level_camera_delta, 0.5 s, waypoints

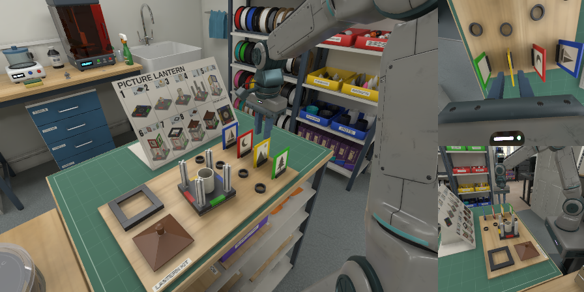R 123 360 586, 0 100 0, -62 0 78, 24. Camera 492, -1 57 82, 100 2 0

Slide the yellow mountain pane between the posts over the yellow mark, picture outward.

R504547502501493500500
